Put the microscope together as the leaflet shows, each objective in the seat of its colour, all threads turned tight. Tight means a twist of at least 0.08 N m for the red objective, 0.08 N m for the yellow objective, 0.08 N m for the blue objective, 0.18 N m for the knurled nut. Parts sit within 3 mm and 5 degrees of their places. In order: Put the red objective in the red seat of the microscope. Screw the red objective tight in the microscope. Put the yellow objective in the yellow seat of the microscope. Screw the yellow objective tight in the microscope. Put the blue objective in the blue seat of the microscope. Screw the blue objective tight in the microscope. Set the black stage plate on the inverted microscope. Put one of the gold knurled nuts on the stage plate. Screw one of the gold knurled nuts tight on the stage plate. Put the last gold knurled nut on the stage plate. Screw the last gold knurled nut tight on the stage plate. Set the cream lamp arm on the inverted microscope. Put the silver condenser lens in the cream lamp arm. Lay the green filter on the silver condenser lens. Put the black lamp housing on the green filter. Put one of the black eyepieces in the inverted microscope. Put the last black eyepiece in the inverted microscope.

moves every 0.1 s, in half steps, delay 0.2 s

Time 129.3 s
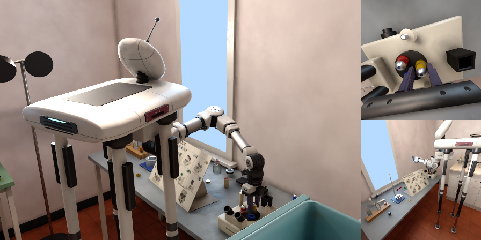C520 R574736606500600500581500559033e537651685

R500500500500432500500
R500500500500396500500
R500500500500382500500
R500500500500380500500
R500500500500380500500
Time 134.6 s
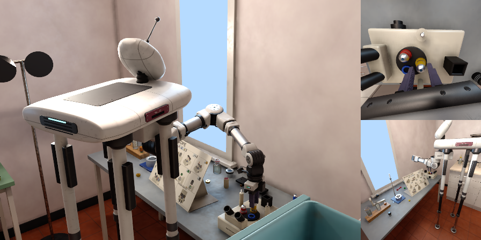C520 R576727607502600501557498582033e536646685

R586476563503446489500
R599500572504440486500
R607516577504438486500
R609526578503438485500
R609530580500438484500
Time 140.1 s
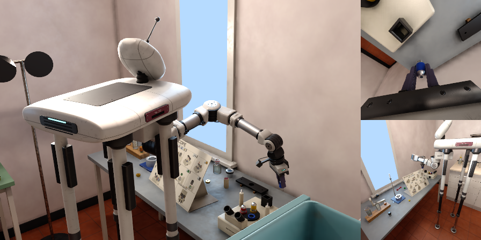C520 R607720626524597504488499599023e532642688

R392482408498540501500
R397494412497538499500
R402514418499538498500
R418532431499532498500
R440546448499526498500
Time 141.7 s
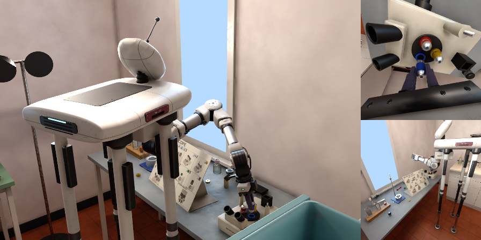C520 R570727595525596490538500593023e535643684

R501522502
R503522501
R500518500
R500514500
R500508500
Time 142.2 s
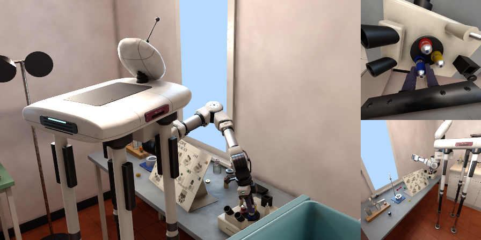C520 R571732595525596490538500593023e536646684

R500506500
hold
hold
R500502500
R500502500500500500510
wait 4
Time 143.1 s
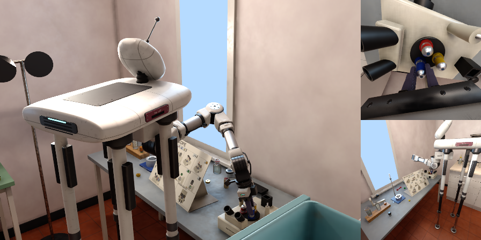C520 R570733595525596490538500593023e537647684

hold
hold
R500500500502500504500
R500500500502500508500
R502502499506500515500
R501504502510500522500
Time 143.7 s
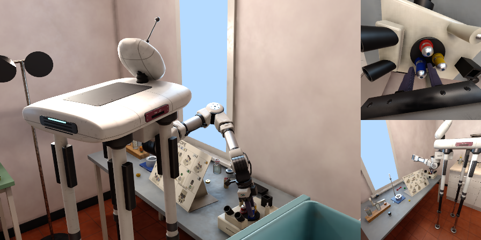C520 R570734595521597491538500593033e537647683

R500504500511500526500
R500502500511500526500
R499502498509500520500
R500502500505492513500
R498502501501454506500
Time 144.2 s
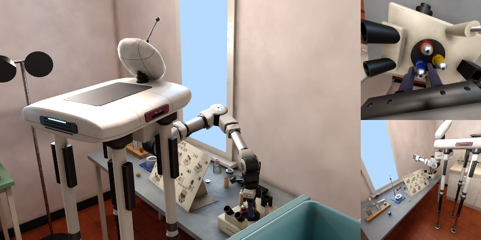C520 R570734595503600499538500593033e542647677

R500500500499410503500
R500500500500386500500
R500500500500382500500e500484496
R500500500500382500500
R500500500500380500500
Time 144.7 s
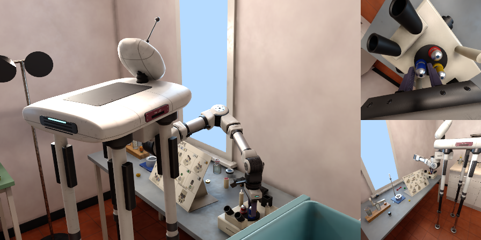C520 R570735595500600500459500591033e542646676

R500500500500380500500
R500500500500380500500
R500500500500382500500
R500500500500382500500
R500500500500380500500
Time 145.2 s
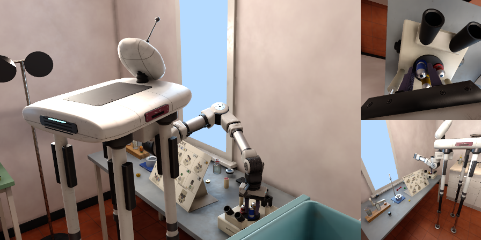C520 R570735595500600500402500522033e542644675

R500500500499380498500
R500500500499380498500
R500500500498380501500
R501500502498380501500
R501500502500382500500e500480491
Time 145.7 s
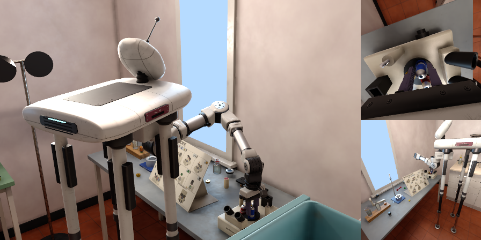C520 R570735595500600500431500428033e542641674

R500498500500382500500
R499498498500380500500
R500500500500380500500
R500500500500380500500
R500500500500382500500
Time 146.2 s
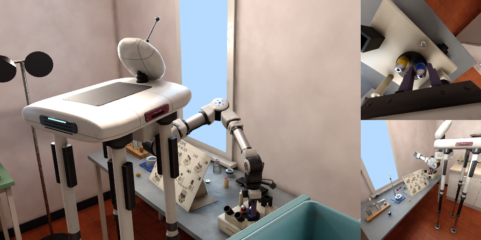C520 R570734595500600500536500407033e542637672

R500500500500382500500e500500500
R500500500500380500500e500516509
R500500500498388501486
R500500500498426501500
hold
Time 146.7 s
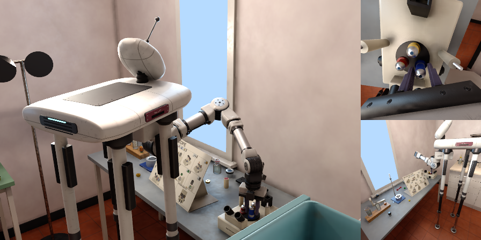C520 R570734595500600500598500479032e542638672

R502500499500494500500
R504500498500508500500
R504500498501548497500
R502500499501594497494
R502500499500620500500
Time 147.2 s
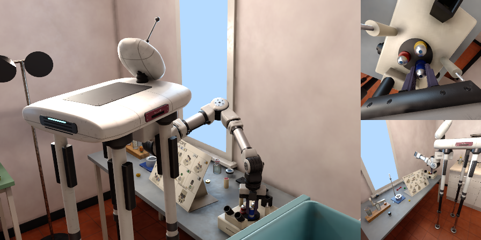C520 R570734595500600500597500474023e542638672

R502500499500626500500
R502500499500628500500
R502500499500628500500
R502500499499626498500
R502500499499626498500
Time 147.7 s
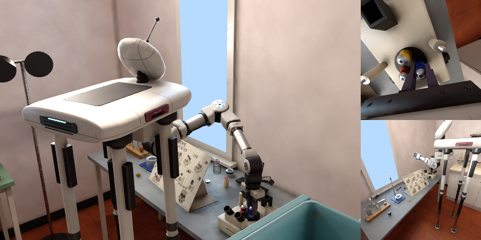C520 R570734595500600500515500401023e542641674

R502500499500626500500
R502500499500624500500
R502500499499624498500
R502500499499626498500
R502500499500626500500
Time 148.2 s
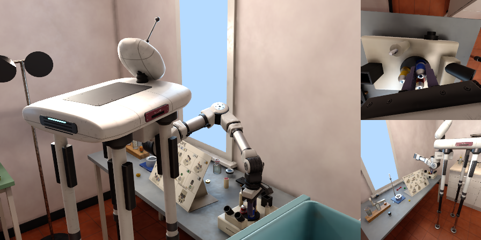C520 R570734595500600500420500440023e542644675

R502500499500626500500
R502500499499624498500
R502500499499624498500
R502500499500626500500
R502500499500626500500
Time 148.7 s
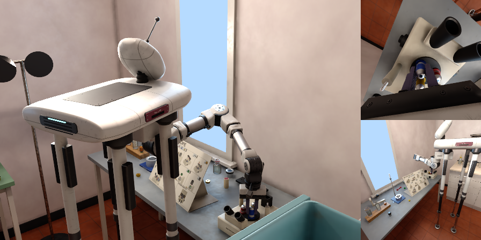C520 R570734595500600500409500542023e542647676

R502500499499626498500
R502500499499624498500
R504500498499624498500
R504500498499624498500
R504500498499626498500
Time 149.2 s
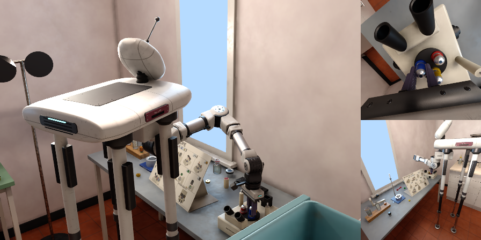C520 R570734595500600500484500599023e542649677

R504500498499626498500
R504500498499626498500
R504500498499618498500
R504500498499576498500
R504500498499532498500
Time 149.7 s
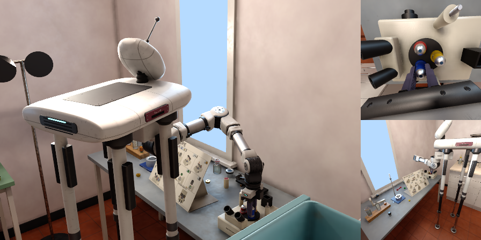C520 R570734595500600500579500562023e542650677

hold
hold
R504500498499500498510
hold
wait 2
R500500500500498500500
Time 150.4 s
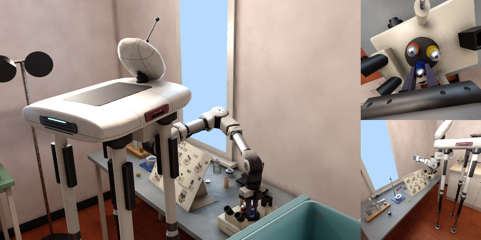C520 R570734595500600500587500549032e542650677

hold
R500500500500492500500
R500500500500452500500
R500500500500406500500
R500500500500378500500
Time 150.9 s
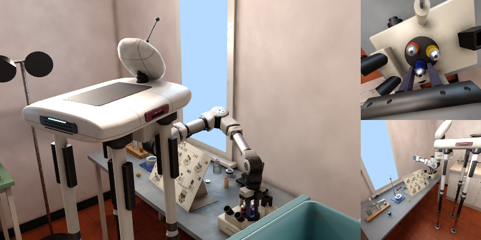C520 R570734595500600500585500553033e542650677

R500500500500374500500
R500500500500372500500
R500500500500372500500e499486498
R500500500498372501500
R500500500498374501500
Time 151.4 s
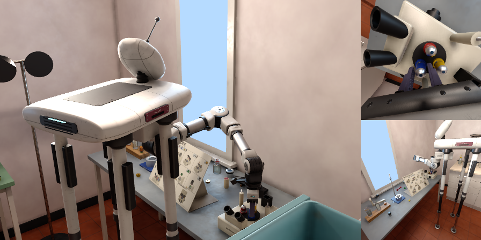C520 R570734595500600500486500599033e542648677

R500500500500374500500
R500500500500374500500
R500500500500372500500
R500500500500372500500
R500500500500374500500
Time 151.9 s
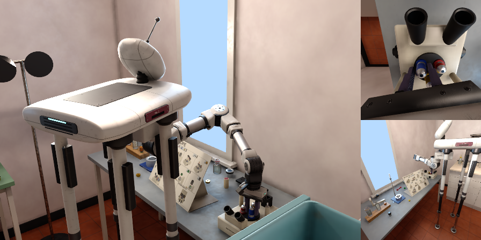C520 R570734595500600500410500544033e542646676

R500500500500374500500
R500500500500372500500
R500500500500372500500
R500500500500374500500
R500500500500374500500
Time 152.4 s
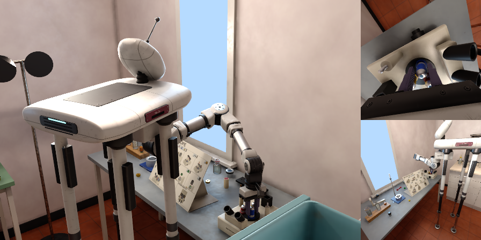C520 R570735595500600500420500439033e542644675

R500500500499372498500
R500500500499372498500
R500500500500374500500
R500500500498374501500
R500500500500372500500
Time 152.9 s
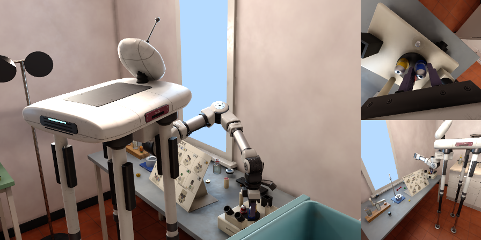C520 R570735595500600500517500401033e542642674

R500498500500372500500
R500498500500372500500e501478488
R500500500498382501486
R500500500500422500500
hold
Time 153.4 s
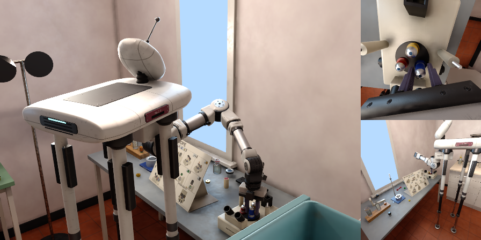C520 R570734595500600500595500470033e542637672

R500500500500494500500
hold
hold
R503500501500508500500
R503500501500548500500
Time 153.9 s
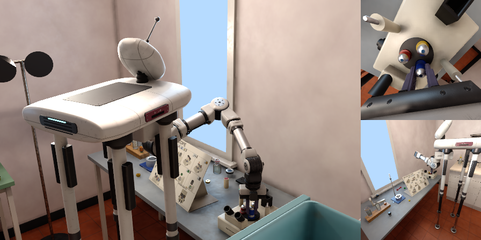C520 R570734595500600500600500494023e542637672

R503500501500594500494
R503500501499622498500
R503500501499628498500
R503500501500630500500
R504500500500630500500
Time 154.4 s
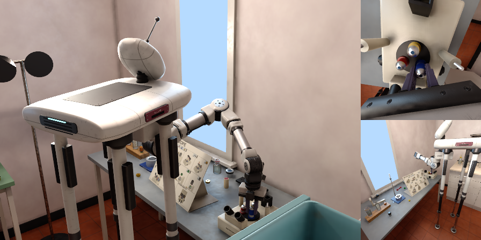C520 R570734595500600500577500436023e542640673

R504500500499628498500
R504500500499628498500
R504500500499628498500
R504500498499628498500
R504500498499628498500
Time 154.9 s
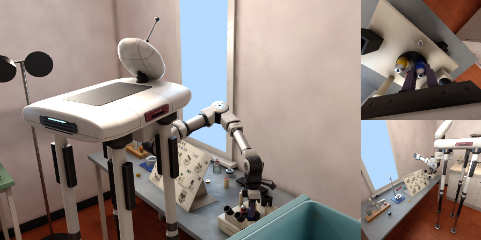C520 R570734595500600500478500402023e542643675

R504500498499630498500
R504500498499630498500
R504500498499628498500
R504500498499628498500
R504500498499630498500
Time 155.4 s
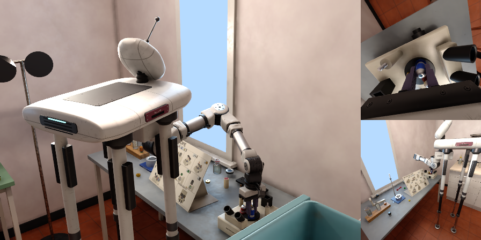C520 R570734595500600500403500474023e542646676

R504500498500630500500
R502500499500628500500
R502500499499628498500
R502500499499628498500
R502500499500628500500
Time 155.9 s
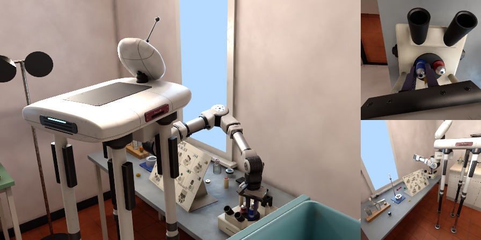C520 R570734595500600500433500574023e542648677

R502500499500628500500
R502500499500628500500
R502500499500626500500
R502500499500626500500
R502500499500620500500
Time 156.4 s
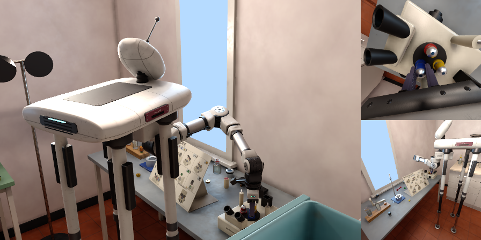C520 R570735595500600500546500589023e542649677

R502500499500580500500
hold
hold
hold
R502500499500500500510
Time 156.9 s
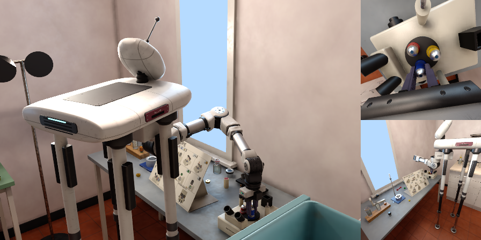C520 R570735595500600500587500550023e542650677

hold
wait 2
R500500500
hold
R500500500500474500500
R500500500500426500500
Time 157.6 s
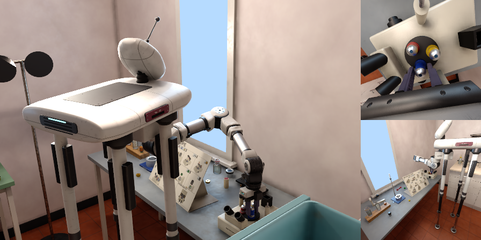C520 R570734595500600500587500550033e542650677

R500500500500388500500
R500500500500376500500
R500500500500374500500
R500500500500372500500
R500500500500372500500
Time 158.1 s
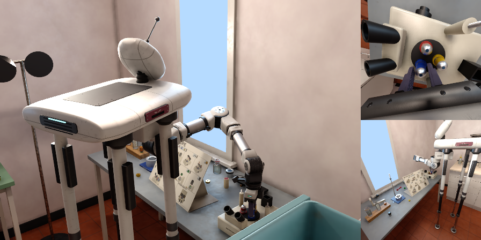C520 R570734595500600500508500600033e542649677

R500500500500374500500
R500500500500374500500e499486498
R500500500500372500500
R500500500500372500500
R500500500499374498500
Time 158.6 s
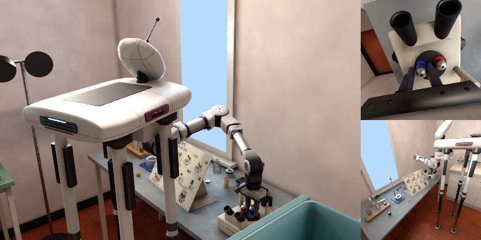C520 R570735595500600500415500553033e542647676

R500500500499374498500
R500500500498374501500
R500500500498372501500
R501500502500372500500
R498500501500372500500
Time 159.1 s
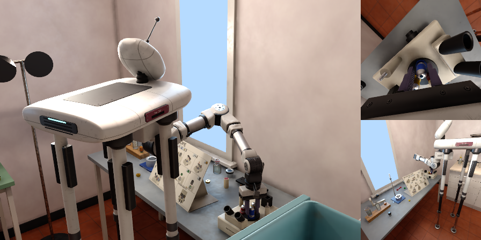C520 R570735595500600500409500459033e542645676

R500500500500374500500
R500500500500374500500
R500498500500374500500
R500498500500372500500
R500500500500372500500
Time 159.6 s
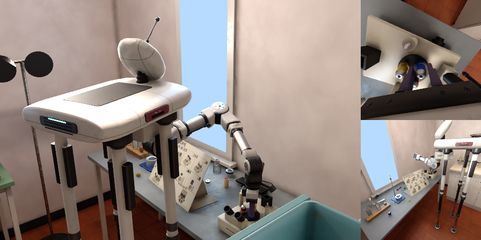C520 R570734595500600500495500400033e542643675

R500502500500372500500e501484493
R500500500500374500500
R500498500500374500500
R500500500499374498500
R500500500499398498486
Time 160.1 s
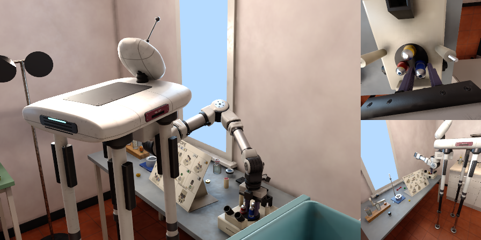C520 R570734595500600500586500450033e542639673

R500500500500446500500
hold
R502500499500498500500
hold
hold
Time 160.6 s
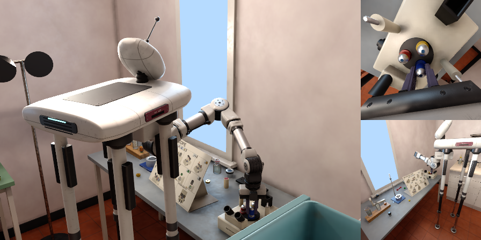C520 R570734595500600500600500494023e542638672

R503500501500528500494
R503500501500574500500
R502500499500612500500
R502500499500626500500
R502500499500630500500
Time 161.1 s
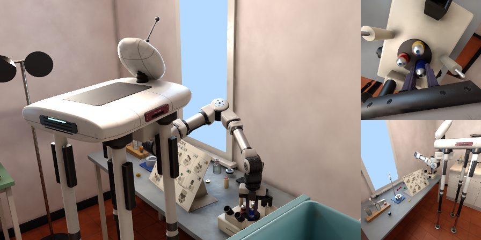C520 R570734595500600500589500454023e542639673

R502500499500630500500
R502500499500630500500
R502500499500628500500
R502500499500628500500
R502500499500630500500
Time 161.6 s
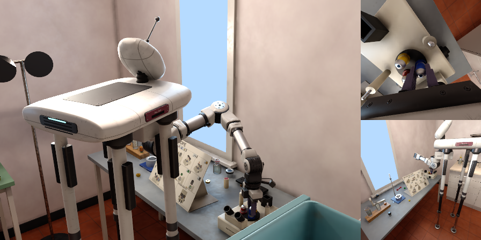C520 R570734595500600500490500401023e542643675

R502500499500630500500
R504500498500630500500
R504500498500630500500
R502500499499630498500
R502500499499630498500
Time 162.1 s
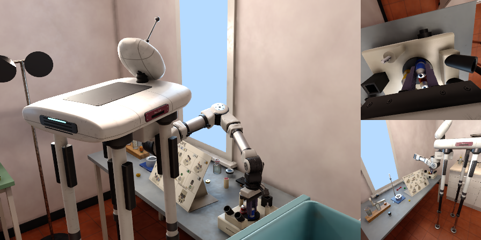C520 R570734595500600500411500454023e542645676

R502500499500630500500
R502500499500628500500
R502500499499628498500
R502500499499628498500
R502500499500628500500
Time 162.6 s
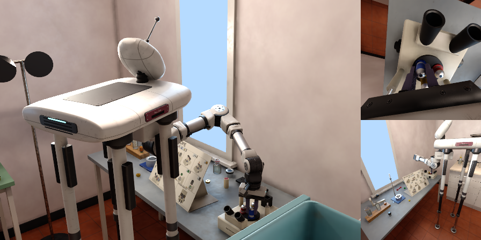C520 R570734595500600500426500567023e542648677

R502500499500626500500
R502500499499626498500
R502500499499626498500
R502500499499628498500
R502500499500628500500
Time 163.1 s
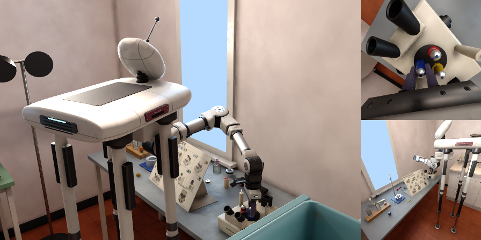C520 R570734595500600500525500597023e542649677

R502500499500628500500
R502500499499600498500
R502500499499554498500
hold
hold
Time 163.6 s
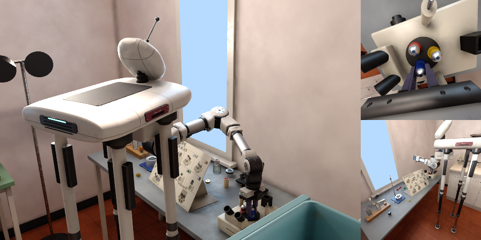C520 R570734595500600500587500550023e542650677

hold
R502500499500500500510
hold
hold
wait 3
R500500500499474498500
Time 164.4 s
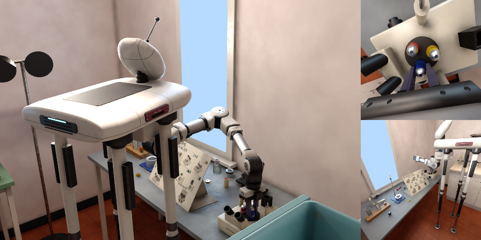C520 R570734595500600500587500550033e542650677

R500500500500430500500
R500500500500394500500
R500500500500382500500
R500500500500380500500
R500500500500380500500
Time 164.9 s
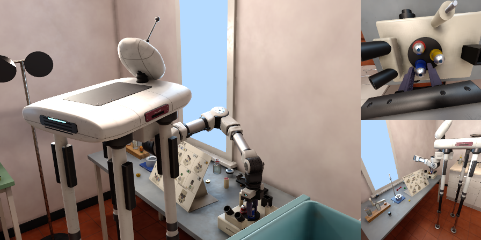C520 R570734595500600500543500590033e542650677

R500500500500380500500e499486498
R500500500500380500500
R500500500498378501500
R500500500498378501500
R500500500500380500500
